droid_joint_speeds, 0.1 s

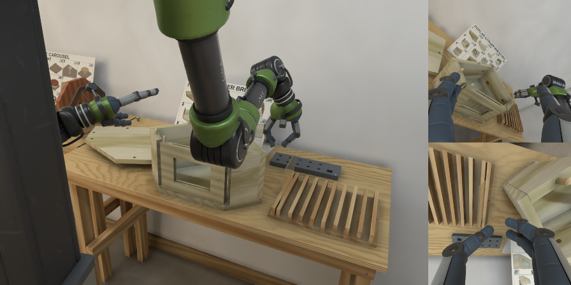R joints 13 18 89 -31 -88 -104, 609 -382 199, 21 9 -97, -2 100 9, 19, tips 0 -19 145, 12 18 147, -12 17 147. L joints -15 -26 117 115 -45 24, 467 12 326, 87 -47 -16, -24 -69 68, 126, tips 0 75 145, 12 -74 147, -12 -74 147. Torso joints 828. Base. Camera -421 -355 654, 90 15 -42, 18 -98 2

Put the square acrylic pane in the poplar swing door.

[0.11, 0.04, -0.23, -0.04, 0.08, 0.40, 0.85, 0.000, 0.000, 0.000, 0.000, 0.000, 0.000, 0.000, 0.000, 0.000, 0.00, 0.00, 0.00, 0.00, 0.00, 0.00, 0.00, 0.000, 0.000, 0.000, 0.000, 0.000, 0.000, 0.000, 0.000, 0.000, 0.000, 0.000, 0.000, 0.00]
